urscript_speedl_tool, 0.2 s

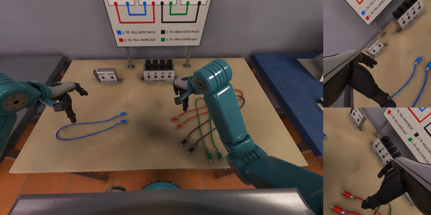R 76 421 319, 3 100 -5, -34 6 94, 44, tips 15 4 126, 15 82 116, 6 44 74. L -301 390 271, 0 100 0, 2 0 -100, 96, tips 15 12 123, 21 -106 124, 4 -106 125. Base. Head -1 56. Camera 521, 0 83 56, 100 0 0

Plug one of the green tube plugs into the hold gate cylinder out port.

speedl(in_tool([-0.124, -0.082, 0.037, -0.05, -0.02, -0.92]), a=5) # right
rq_move(148) # right
set_thumb([0.000, 0.000, 0.000]) # right
set_index([0.005, -0.032, 0.003]) # right
set_middle([0.000, 0.000, 0.000]) # right
speedl(in_tool([0.000, 0.000, 0.000, 0.00, 0.00, 0.00]), a=5) # left
rq_move(0) # left
set_thumb([0.000, 0.000, 0.000]) # left
set_index([0.000, 0.000, 0.000]) # left
set_middle([0.000, 0.000, 0.000]) # left
set_base([0.000, 0.000, 0.00])
set_head([0.00, 0.00])
